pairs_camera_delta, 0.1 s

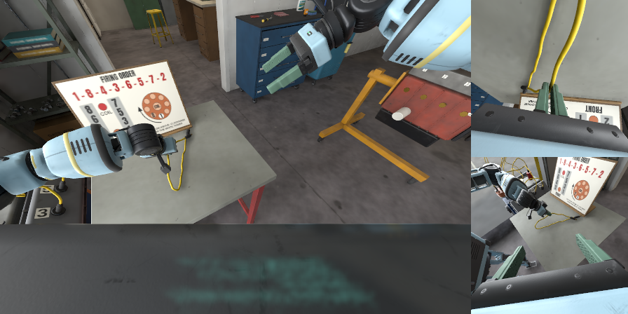R 88 -204 395, -77 39 51, 1 -78 62, 100. L -276 -18 636, -13 14 98, -97 21 -15, 6. Base. Head 0 52. Camera 1418, 0 -62 -79

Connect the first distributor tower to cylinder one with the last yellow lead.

R: position x=+0 y=+0 z=+0 | L: position x=-22 y=+28 z=-19 rotation rx=+0.0 ry=-2.8 rz=-3.5 grip=-6
